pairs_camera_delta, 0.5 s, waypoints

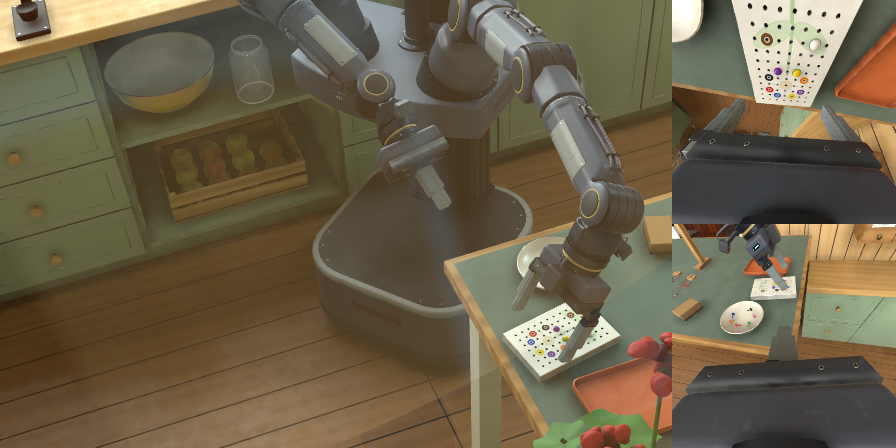R 176 -39 1675, 49 83 -27, -86 41 -31, 0. L 315 158 1539, -34 81 47, 45 58 -67, 110. Camera 2032, -10 -72 -68

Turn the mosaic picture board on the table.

R: position x=+1 y=+2 z=+1 rotation rx=-0.3 ry=+0.1 rz=-0.3 | L: position x=+1 y=+4 z=+1 rotation rx=-0.4 ry=-0.1 rz=+0.0
